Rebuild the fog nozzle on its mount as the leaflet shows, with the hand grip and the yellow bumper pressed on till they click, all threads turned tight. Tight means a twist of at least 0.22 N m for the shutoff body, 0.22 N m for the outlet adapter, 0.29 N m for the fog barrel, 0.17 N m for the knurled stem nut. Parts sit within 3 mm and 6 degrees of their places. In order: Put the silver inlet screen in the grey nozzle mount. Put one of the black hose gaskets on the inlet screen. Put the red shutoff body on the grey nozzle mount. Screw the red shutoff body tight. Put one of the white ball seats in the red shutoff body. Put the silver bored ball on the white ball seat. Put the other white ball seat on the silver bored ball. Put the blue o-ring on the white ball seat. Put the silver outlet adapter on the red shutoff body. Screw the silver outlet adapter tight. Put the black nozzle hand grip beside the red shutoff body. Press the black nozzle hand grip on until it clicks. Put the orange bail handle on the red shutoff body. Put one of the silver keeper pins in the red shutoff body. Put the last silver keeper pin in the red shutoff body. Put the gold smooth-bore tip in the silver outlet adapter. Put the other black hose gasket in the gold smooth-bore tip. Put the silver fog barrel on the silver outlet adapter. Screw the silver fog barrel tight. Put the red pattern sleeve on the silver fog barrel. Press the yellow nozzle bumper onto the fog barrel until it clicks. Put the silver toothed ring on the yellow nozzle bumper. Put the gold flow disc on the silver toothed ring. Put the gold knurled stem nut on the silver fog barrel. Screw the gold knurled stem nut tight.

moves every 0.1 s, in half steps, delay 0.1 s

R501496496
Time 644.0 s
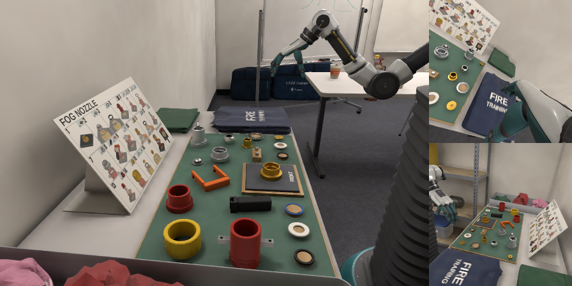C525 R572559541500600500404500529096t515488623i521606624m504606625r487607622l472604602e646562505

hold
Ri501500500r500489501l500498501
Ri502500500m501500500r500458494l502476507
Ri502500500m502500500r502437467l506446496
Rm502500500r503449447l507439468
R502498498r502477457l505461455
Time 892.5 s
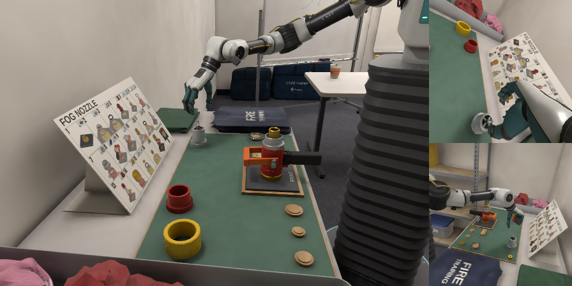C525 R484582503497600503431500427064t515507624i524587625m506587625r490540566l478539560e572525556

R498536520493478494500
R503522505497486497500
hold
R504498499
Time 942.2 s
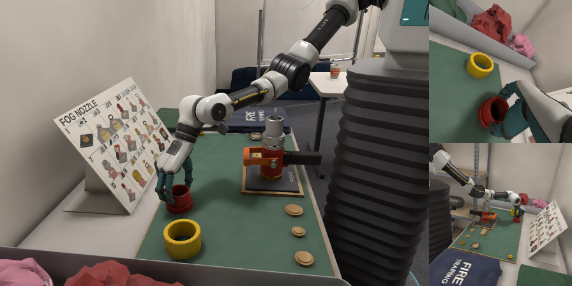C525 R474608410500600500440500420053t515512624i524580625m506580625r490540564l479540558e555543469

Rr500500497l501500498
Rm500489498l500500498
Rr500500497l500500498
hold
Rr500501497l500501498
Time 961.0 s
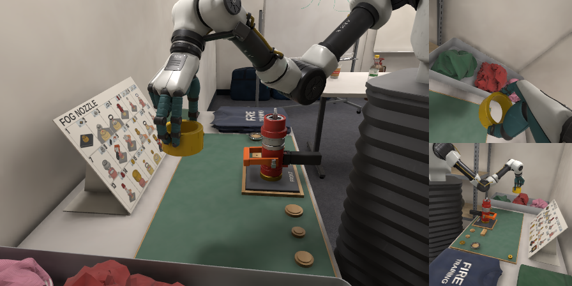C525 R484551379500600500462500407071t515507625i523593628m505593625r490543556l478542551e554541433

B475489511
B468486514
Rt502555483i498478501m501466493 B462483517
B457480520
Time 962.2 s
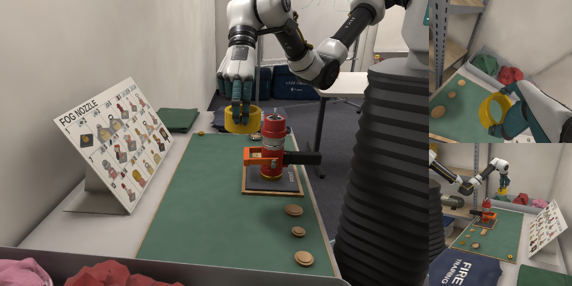C525 R518551408500600500479500402071t513507625i524593628m507593625r490543556l478542551e578541473

Rt505555483 B453479522
B457481520
B463483517
B468486515
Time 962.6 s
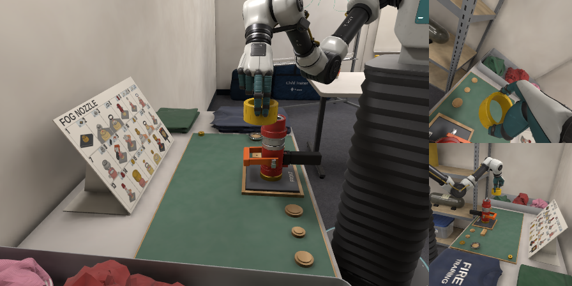C525 R529551419500600500485500401071t514507625i524593628m507593625r490543556l478542551e585541486

B475489511
Rt506555483i497479501 B481492508
B489495505
hold
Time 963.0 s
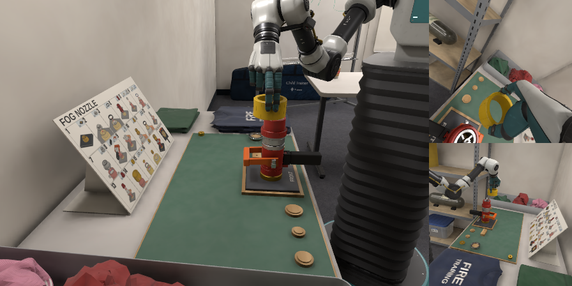C525 R534550425500600500488500401072t515507625i524593628m506593625r490543556l478542551e587541493

hold
hold
hold
hold
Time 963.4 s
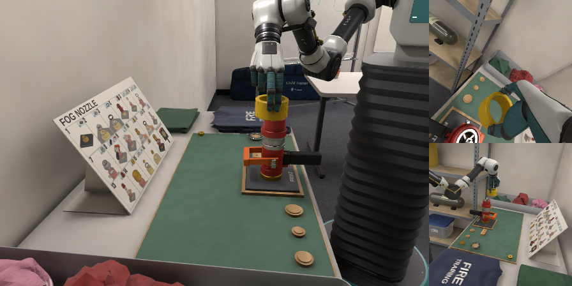C525 R534551424500600500488500401072t515507625i523593628m506593625r490543556l478542551e587541493

hold
hold
hold
hold
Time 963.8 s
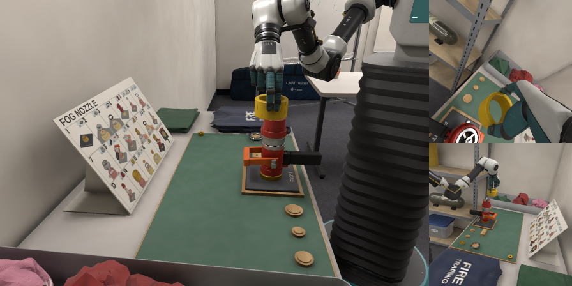C525 R534551425500600500488500401072t515507625i523593628m506593625r490543556l478542551e587541493

hold
R513484525
R524470552
R531464574
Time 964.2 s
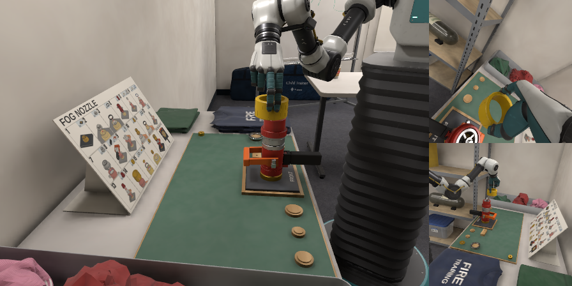C525 R535549427500600500488500401072t515507625i523594627m506593625r490543556l478542551e587543497

R533468577500498500500
R524496558
R514522532
R508526510
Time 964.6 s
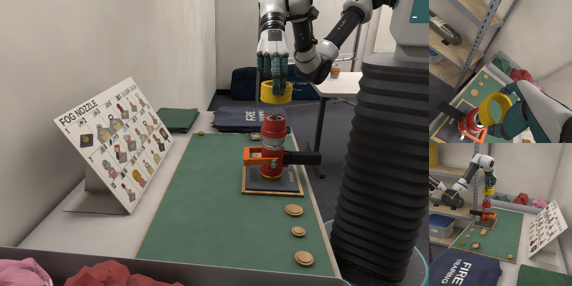C525 R540547441500600500489500401072t515507625i523593627m506593625r490543556l478542551e585548509

hold
hold
hold
hold
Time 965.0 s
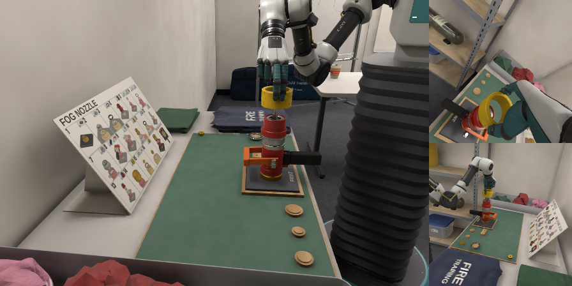C525 R541549441500600500489500401072t515507625i523594627m506593625r490543556l478542551e586549510

hold
R502496502
R502496502
hold
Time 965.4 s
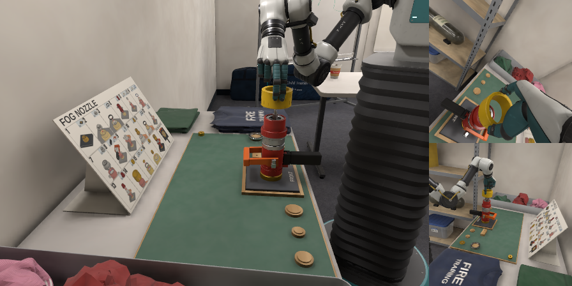C525 R540549441500600500489500401072t515507625i523594627m506593625r490543556l478542551e585549510

hold
R505514503
R505530505
R505538505
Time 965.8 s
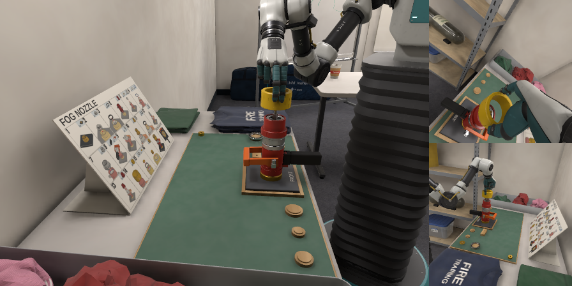C525 R541553442500600500489500401072t515507625i523594627m506593625r490543556l478542551e586550512

R504528501
R504516499
hold
hold
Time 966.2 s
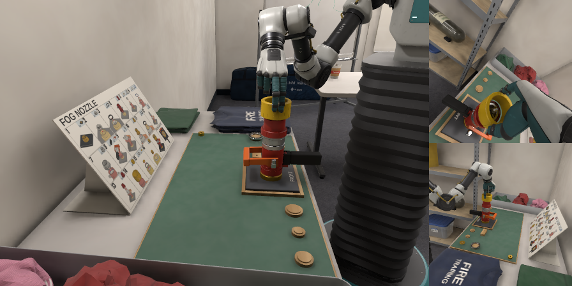C525 R541557442500600500489500401072t515507625i523594627m506593625r490543556l478542551e588552513

hold
R502498500
R502500500
hold
hold
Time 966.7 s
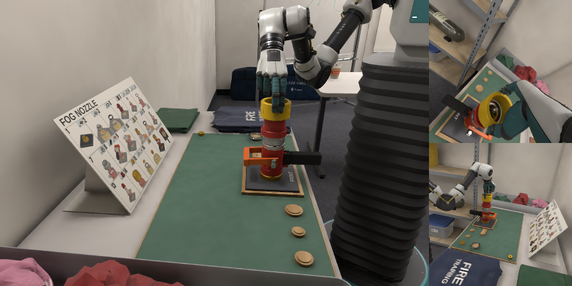C525 R541558442500600500489500401072t515507625i523594627m506593625r490543556l478542551e588552513

hold
hold
hold
R504496499
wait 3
R502512500
R502528500
R504538501
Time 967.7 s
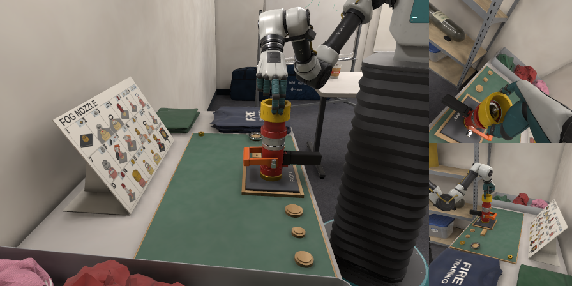C525 R540561442500600500489500401072t515507625i523594627m506593625r490543556l478542551e589553514

R504534501
R504522499
hold
hold
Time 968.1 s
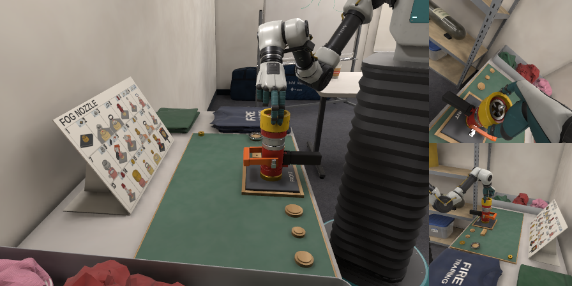C525 R541566442500600500489500401072t515507625i523593627m506593625r490543556l478542551e591554515

hold
R502504500i497480501
R502510500
R504514501
R504520501
R502524500
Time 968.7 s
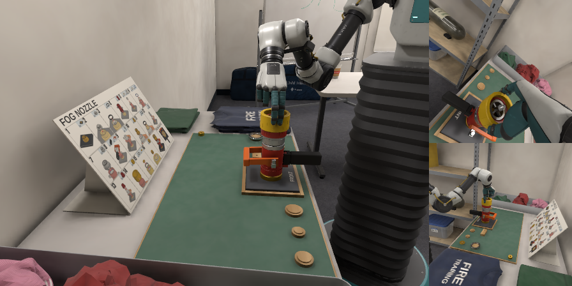C525 R541566442499600499489499401072t515507625i523594627m506593625r490543556l478542551e591555515

R502528500i499475500m499469493
R502530500
hold
hold
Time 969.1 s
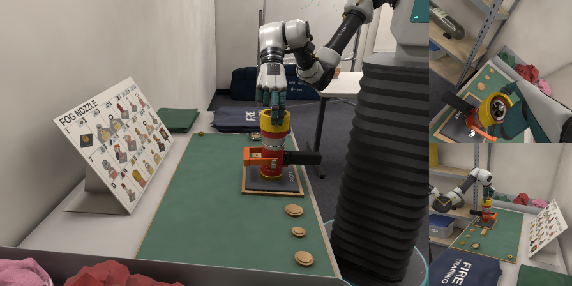C525 R541566442499600499489499401071t515506625i523592627m505592625r490543556l478542551e591555515

R502532500
R502536500
R502538500
R502540500
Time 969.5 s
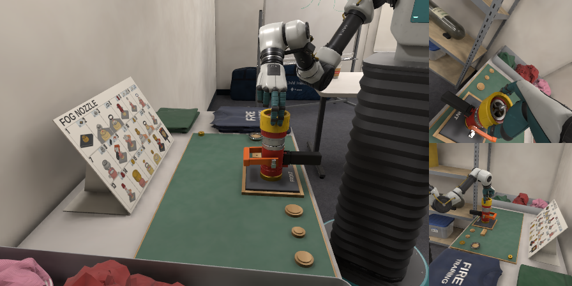C525 R541567441499600499489498401071t515506625i523592627m505592625r490543556l478542551e591555515

hold
hold
R502540502
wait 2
R502518502
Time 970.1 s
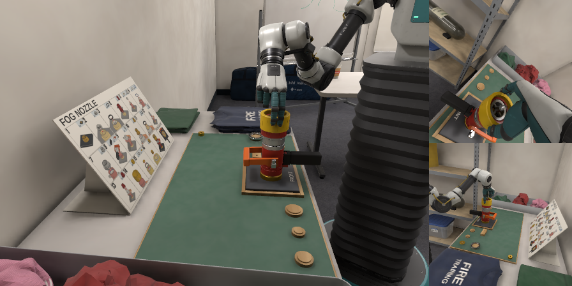C525 R541567441498600498489498401071t515506625i523592627m505592625r490543556l478542551e591555515

R502502502t503544491i499483501m501478497
R502500500t501515500i500494501m500492500
R504500501t500498500i500501500m500501500
Rt499497499i499502500m499503500
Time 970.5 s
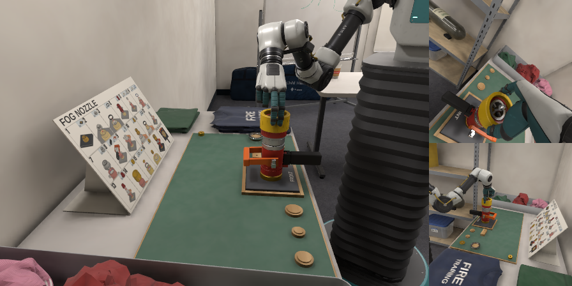C525 R540567441500600499489499401074t516504625i524593627m505593625r490543556l478542551e591555515

Rt499496499i499504500m499504500
Rt500480497i500508498m500514500r500498504l501498504
Rt500484498i500509497m501512500l500499503
Rt500492499i500509497m501506500r500498507l501498506
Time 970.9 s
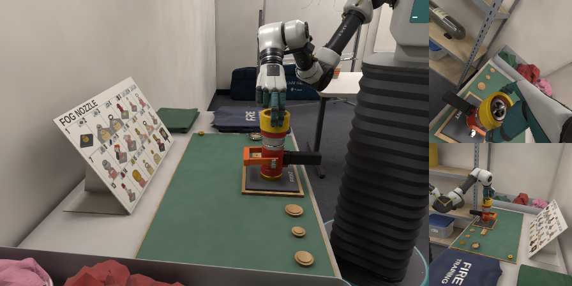C525 R541567442500600500489500401096t516487623i524602625m505605625r490542559l478540553e591555515

R502492500t500503501i500504499m501497500r500499504l500499503
R504472499500500502500r500500504l500500503
R504448501497498503500t500509501i500491501m501494500r500499504l500500503
R504428511497486503500i500488501m500489500
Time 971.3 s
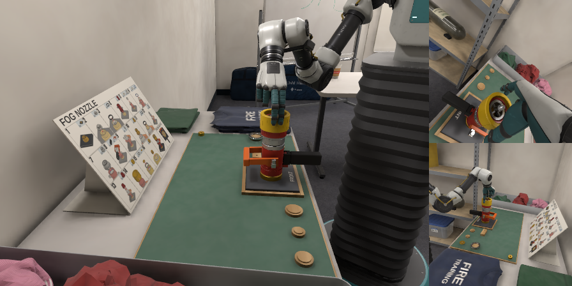C525 R541562441499600499489499401096t515492624i523603625m506602625r490541564l478540558e590554514

R502422527500472502500i500492500m500494500l501499502
R500444555500464500500t499505500i500495500m500494500
R501476582500462498500t500506501i500497501
R503510601500464498500t500518501i500491501m500491500r500501498l500500498
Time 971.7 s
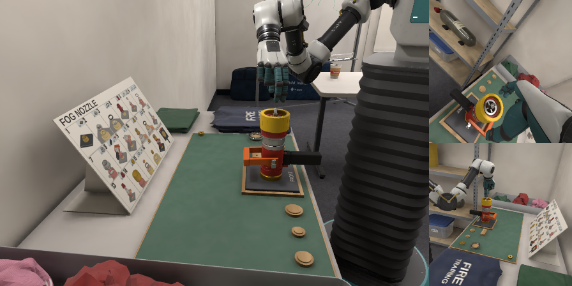C525 R540552451498600499511499401078t515500625i523593625m506593625r490540566l479539560e579547527

R504532607500466498500t500507500i500496500m500497500r500501499l500500499
R504548605500468498500t500514500i500493500m500493500r500500498l500501498
R503556599500472498500t500491499i500504499m500504500r500500501l500500501
R503560593500474500500
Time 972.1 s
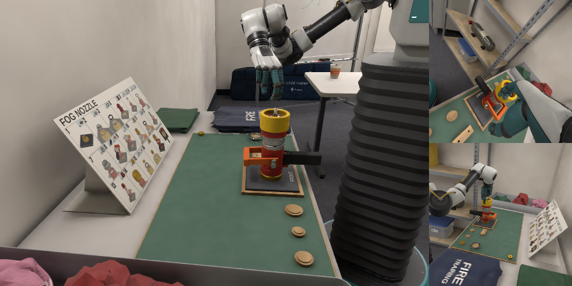C525 R541561473499600499534499406060t515512625i523587626m506587625r491540565l479539558e573534559

R503566593500476500500
R501570590500476500500
R502570588502478498500
R502572586502478498500
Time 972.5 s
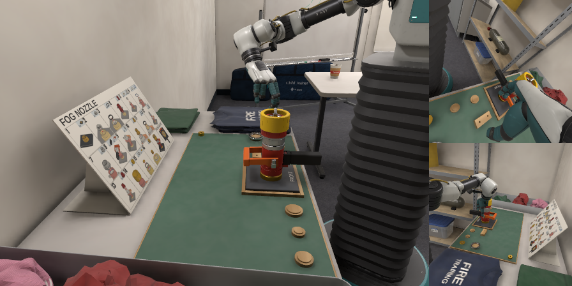C525 R541575491499600499549499413075t515502624i523592625m506592625r490540566l479539559e572516576

R501574584500476500500
R501578580500474500500
R502580578502472500500
R503578570502470500500
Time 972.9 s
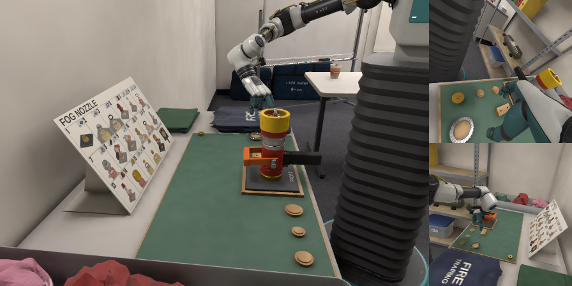C525 R540592508500600499563499423075t515502624i523592625m506592625r490540566l479539559e574516579

R504574560502470500500
R501562541502470500500
R501550525502474500500
R502526509502482500500
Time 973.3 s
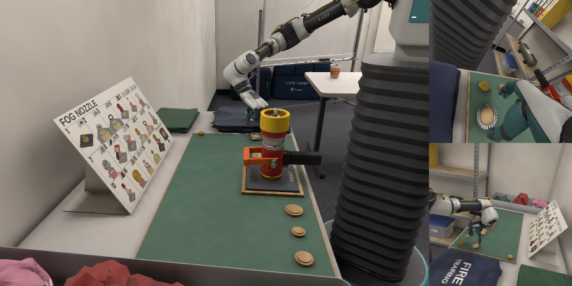C525 R540606518500600499578500437075t515502624i523592625m506592625r490540566l479539559e579530575

hold
hold
hold
hold
hold
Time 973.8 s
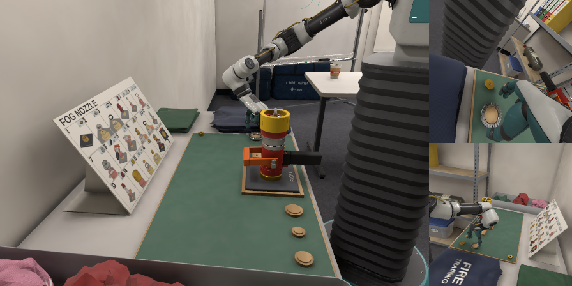C525 R541607518500600500580500440075t515502624i523592625m506592625r490540566l479539559e579532574

R500498498
hold
R500498498
hold
hold
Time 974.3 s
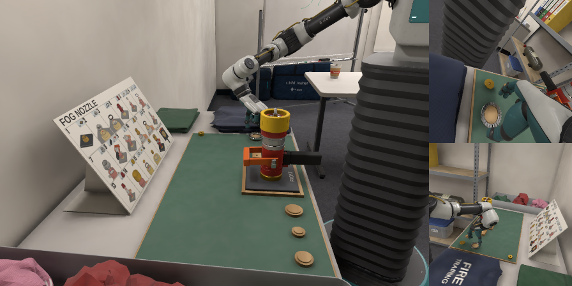C525 R540607518500600500580500440075t515502624i523592625m506592625r490540566l479539559e579532573

hold
R498512500
R496528501
R498534502498502500500
R500526500
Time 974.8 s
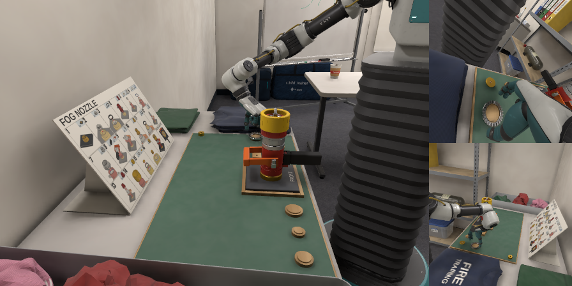C525 R540611519500600500580500440075t515502624i523592625m506592625r490540566l479539559e581536570

R500514500
hold
hold
R502496498t500506500i500493500m500495500
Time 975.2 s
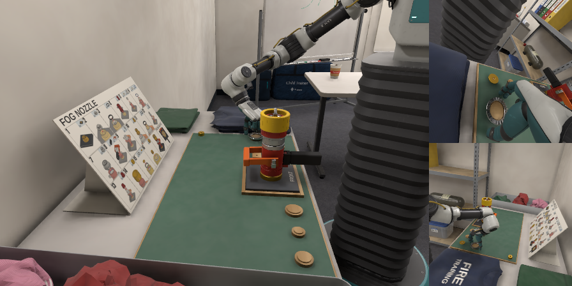C525 R539614519500600499579499439075t515502624i523592625m506592625r490540566l479539559e581538569

hold
Ri500493500m500495500
Rt500505500i500494500m500495500
Rt500505500i500494500m500495500
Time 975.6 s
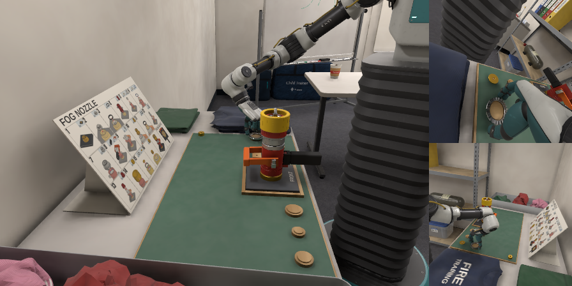C525 R539614519500600499579500439062t515508624i523583625m506586625r490540566l479539559e581538569

Ri500495500m500495500
Rt500504500i500500501m500495500
Rt500499500m500495500
Rm500495500
Rt500505500i500497500m500499500
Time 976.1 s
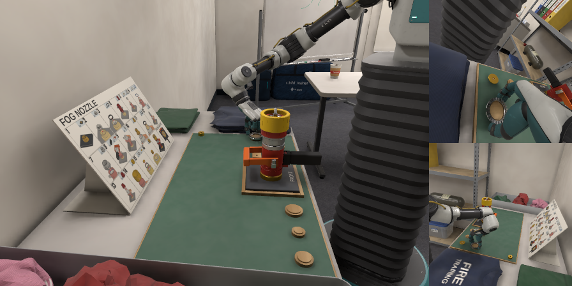C525 R539614519500600499579500439057t515509624i523582626m506580625r490540566l479539559e581538569

Rt500513499i500494499m500498499r500500497l500501498
Rt501518499i500492499m500496499l501500497
Rt501515499m500494499l501501497
Rt501515498i499491499m500492499r500500497l501501498
Rl500500498
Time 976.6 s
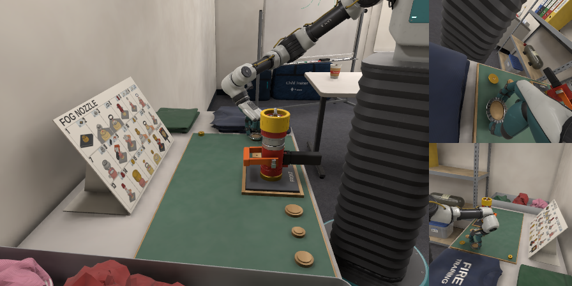C525 R539614519500600499579500439053t515512625i524580626m506581625r491540563l479540556e581538569

Rr499500497l500500498
hold
R502494498r500500497l500501498
R503478497500504500500
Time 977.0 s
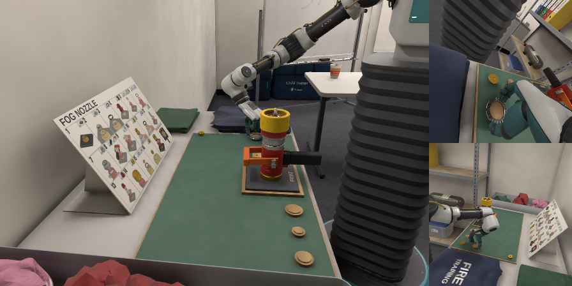C525 R539614519500600499579499439053t515512624i524580625m506580625r490540559l479540554e581538569

R502460492500508500500
R501440476500516500500r500501498l500501498
R501426457500524500500
R503418439500524500500
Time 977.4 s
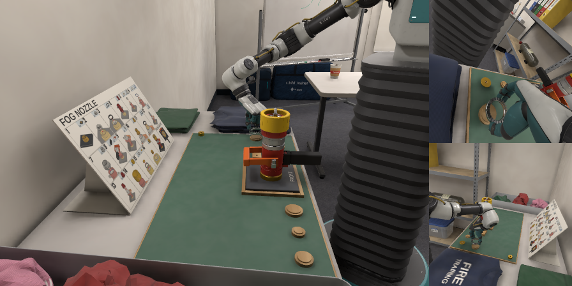C525 R539604514500600499572500431053t515512624i524580625m506580625r490541557l478542551e578529575

R503416429500522500500r499501499
R502418423500520500500
R501418418500520500500
R501422418500518500500
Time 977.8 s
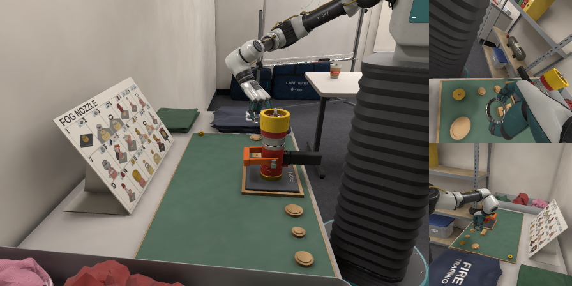C525 R539587499500600500561500421053t515512624i524580625m506580625r490542556l478542551e575524574

R501422416500516500500
R501426416500516500500
R502426415500516500500
R502428415500516500500
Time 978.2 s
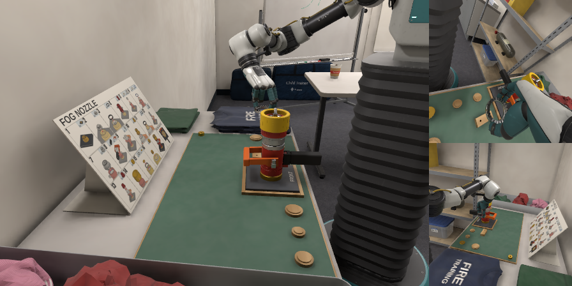C525 R539572482500600500552500415053t515512624i524580625m506580625r490542556l478542551e573532563

R503428411500518502500
R503432409500518502500
R504434407500518500500
R502440406500520500500
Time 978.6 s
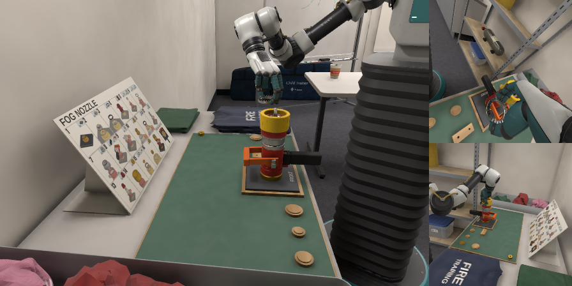C525 R539558464500600500541500409053t515512624i524580625m506580625r490542556l478542551e574541540

R502448404500522500500
R504464407500526502500
R504484415500528502500
R504510442500526502500
